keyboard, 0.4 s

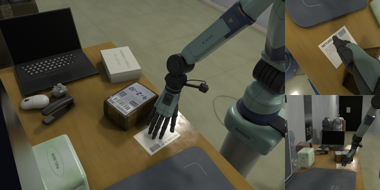R 142 686 620, 20 93 30, -53 35 -77, 28, tips 55 104 74, 26 140 101, 4 154 101, -18 145 97, -40 123 85. Camera 712, 3 67 74, 100 -4 0

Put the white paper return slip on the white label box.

> d41 w39 q8 x2 middle -1 0 1
